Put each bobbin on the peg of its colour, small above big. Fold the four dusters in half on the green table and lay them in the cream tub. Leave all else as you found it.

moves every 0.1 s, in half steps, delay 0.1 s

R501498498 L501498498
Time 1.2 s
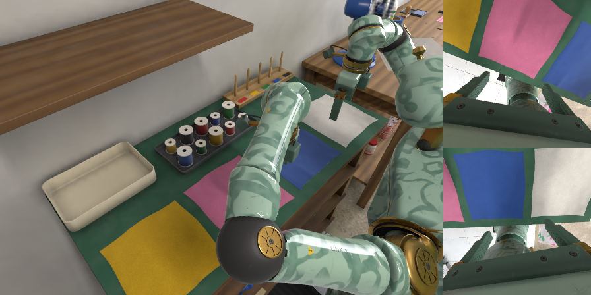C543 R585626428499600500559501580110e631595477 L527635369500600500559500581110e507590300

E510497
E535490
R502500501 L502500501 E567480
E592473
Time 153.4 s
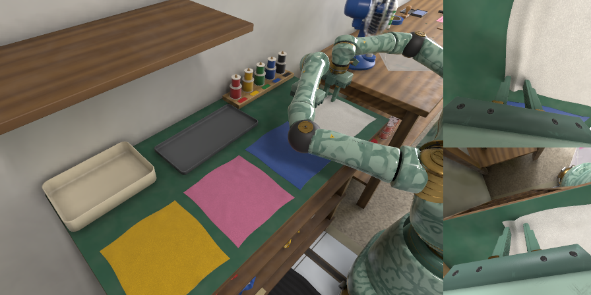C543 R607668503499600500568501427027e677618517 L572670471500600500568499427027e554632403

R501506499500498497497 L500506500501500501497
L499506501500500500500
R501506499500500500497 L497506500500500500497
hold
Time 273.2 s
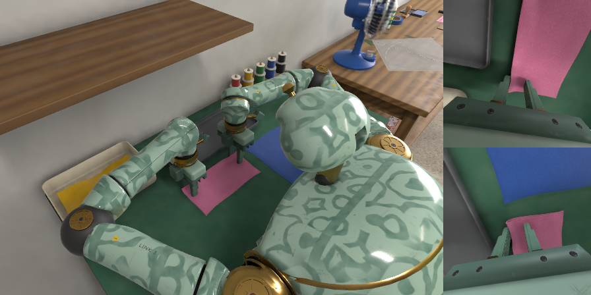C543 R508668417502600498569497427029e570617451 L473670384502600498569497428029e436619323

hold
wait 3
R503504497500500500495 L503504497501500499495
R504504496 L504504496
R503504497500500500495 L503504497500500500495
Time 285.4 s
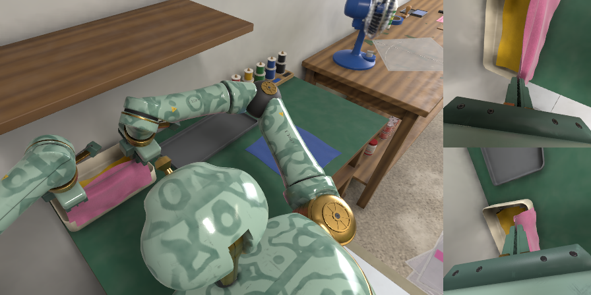C543 R440640391471591530563542434003e522600401 L405641358471591530563541434003e390607277

R479518522494500494500 L478516523496500496500
R479520522494500494500 L478518523494500494500
R478520523494500494500 L478520523494500494500
R479520522493500493500 L479522522493500493500
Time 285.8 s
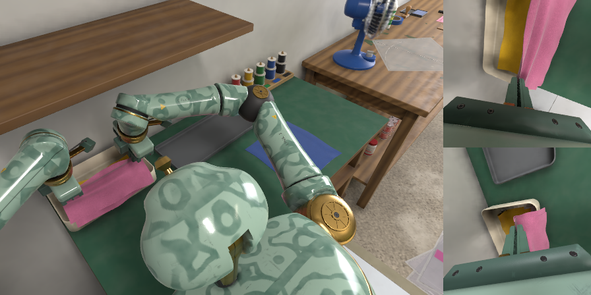C543 R435644396475593526564536432003e517602400 L400645363475593526565536433003e391610281

R481522520491500492500 L482522522491500492500
R481522520490500490500 L481522520490500490500
R482524519490500490500 L482524519490500490500
R483526517488500489500 L482524519488500489500
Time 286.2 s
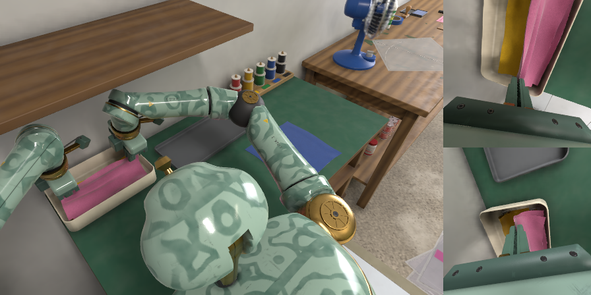C543 R430649400481596519566527430003e512605398 L396650367481596519567527430003e393614287

R483526517488500489500 L485524519488500489500
R482526519490500490500 L484524520490500490500
R482524519491500492500 L482524519491500492500
R483522517491500492500 L482522519493500493500
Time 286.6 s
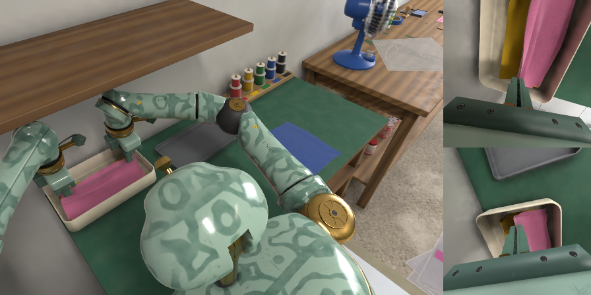C543 R427655404489599511568516428003e505608395 L392656371489599511568515429003e396616293

R485520516493500493500 L483520517494500494500
R488516513497500494500 L486514515496500496500
R490510510498500496500 L490510510496500496500
R493506504497500497500 L494506506
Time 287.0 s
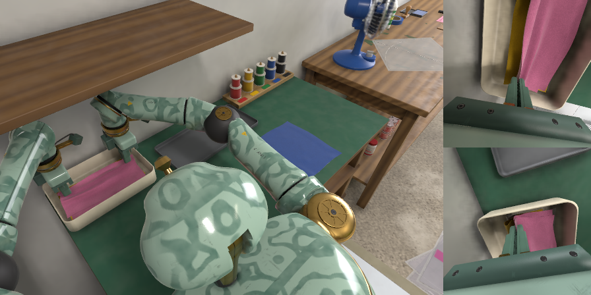C543 R423659408494600507569509428003e498611390 L389660375494600507569509428003e401619300

R497504503 L497504503499500499500
L499502501
hold
hold
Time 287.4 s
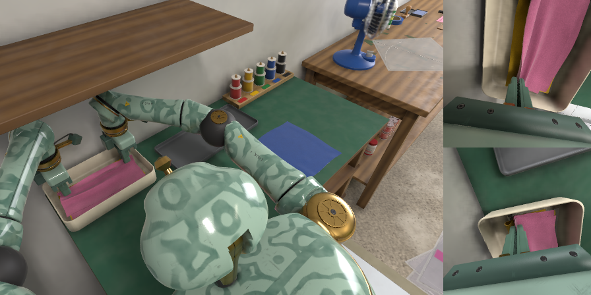C543 R423660408495600505569507428003e495612388 L388661375495600505569507428003e403619302

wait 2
R499496501500500500540 L501496499500500500540
R499494501500500500540 L501494499500500500540
R499496499500500500535 L501494499500500500540
L501496499500500500540
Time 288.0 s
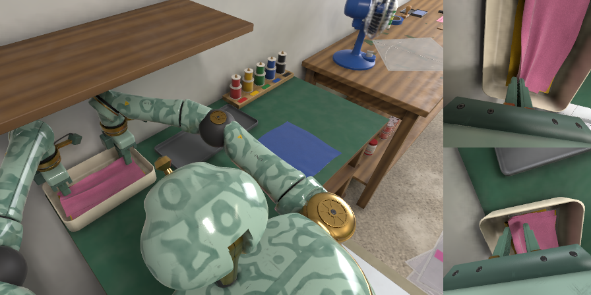C543 R422659409495600505569507428041e495612388 L388661375495600505569507428003e403619302

R500498500 L501498499500500500540
L501498499500500500540
R501498499 L501498499500500500540
L500498500500500500510
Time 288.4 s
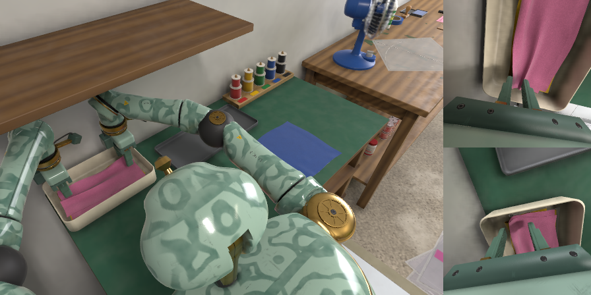C543 R422659409495600505569507428046e494612387 L388661375495600505569507428036e403619302

hold
hold
hold
hold
R501492499500500500494 L501492499500500500495
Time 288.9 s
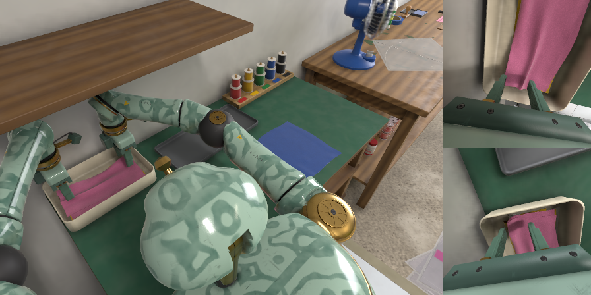C543 R422659409495600505569507428046e494612387 L388661375495600505569507428046e403619302

R500484500 L501484499
R500468500 L501470499501500501500
R503456497 L504456496
R511444488501500501500 L512444487
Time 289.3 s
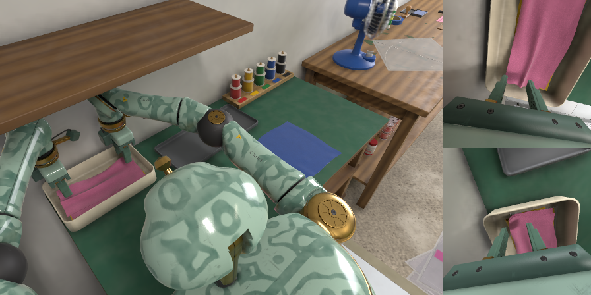C543 R422655409495600505569507428040e494610386 L388657375495600506569508428041e404617303

R522444474 L523444472
R536462459 L537464458
R547486445499500499500 L547488445
R555500439 L553502438497498497500
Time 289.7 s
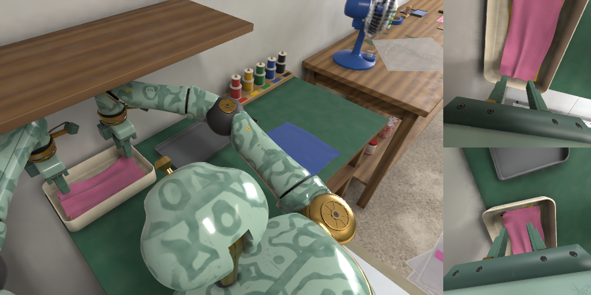C543 R427646403494600506569508428040e499604389 L393648369494600506569509428041e401612298

R556502438497500497500e552502535 L555506436
R556502438 L556506435497500497500
R553504438497500497500 L555506436497500497500
R553506438497500497500 L555506436
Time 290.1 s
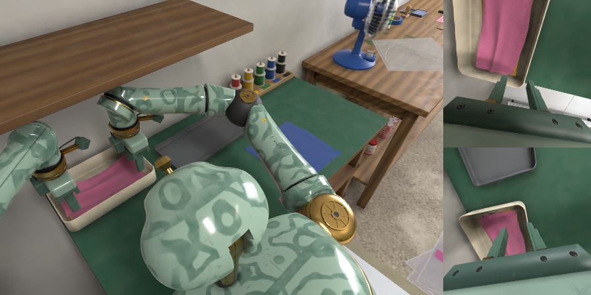C543 R438647390495600505569507428040e510603396 L404649357495600506569508428041e393611286

R555506439 L556506438496500496500
R556506440497500497500 L556508440
R558508442496500496500 L558510442
R559510443 L559514443497500497500e492498479
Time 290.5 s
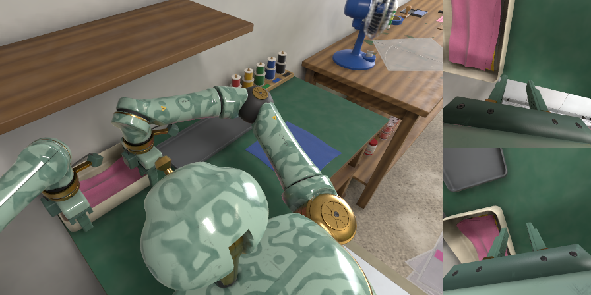C543 R450648378496600504569506428040e517604400 L416650345496600504569506428041e390608278

R559512443497502497500 L561514445496500496500e494498483
R561512445496500496500 L561514445496500496500e497494486
R561512445 L561512445494500497500e498492490
R561512445496500496500 L561512445
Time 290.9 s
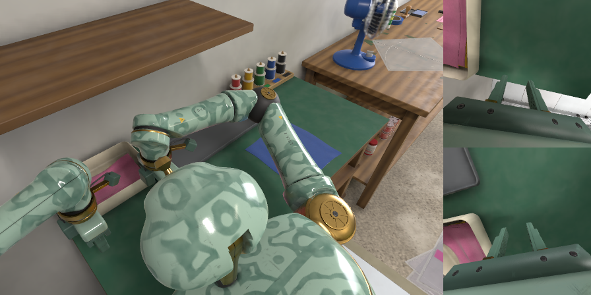C543 R462651367498600502569503428040e522606403 L428653334498600503569504428041e388607274

R558512448 L558514448497500497500
R551510455 L550512453497500497500
R541506462497500497500 L540508464
R528504474 L529506475497500497500
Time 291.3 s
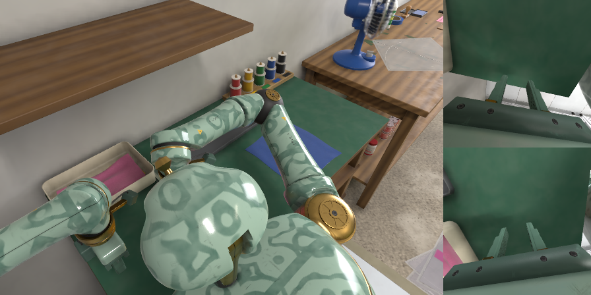C543 R473653357499600501569501428040e525608405 L439655324498600501569502428041e389605272

R517504485 L518504484
R507502493
hold
R501498499
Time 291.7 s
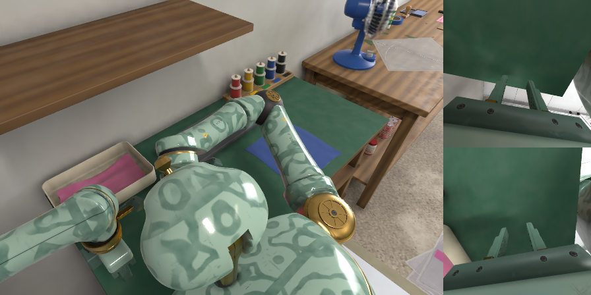C543 R476654354500600500569500428040e525609405 L442656321500600500569500428041e389605272

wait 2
B500496500
B500489500
B500480500
L504498501 B500471500
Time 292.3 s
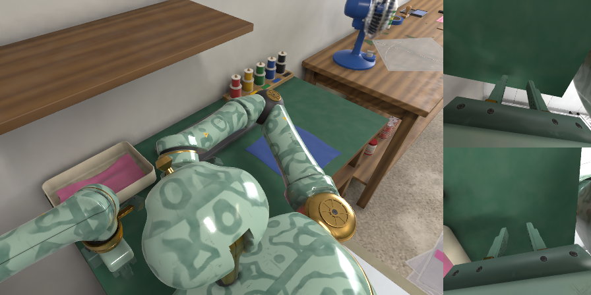C543 R477654355501600500569500428040e526609406 L443656322500600500569500428041e390605274

B500463501
B500457501
B499450500
B499444500
